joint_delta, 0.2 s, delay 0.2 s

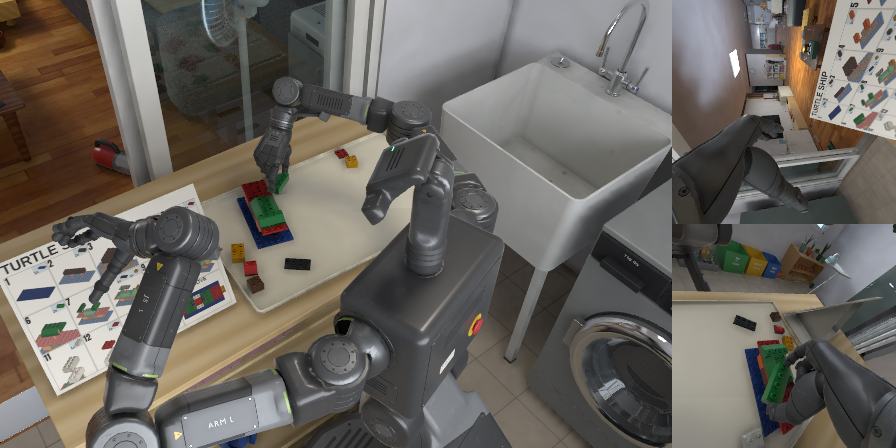R joints 90 39 -83 60 122 -89 -83, 540 -228 121, 0 0 -100, -26 96 0, 39, tips 15 9 124, 15 82 126, 6 45 63, -10 41 57, -22 42 51. L joints 98 63 -45 126 52 -110 1, 425 371 411, 37 69 -63, -92 36 -15, 96, tips 15 12 123, 21 -106 124, 4 -106 125, -13 -107 122, -28 -104 102. Torso joints 275. Base. Camera -268 670 1201, 40 -57 -72, -80 -60 4

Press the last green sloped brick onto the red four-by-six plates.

R507547483620411734870485t501517498i502482498m500500500r500502499l500500500 L500500501500500500500500 B500500500
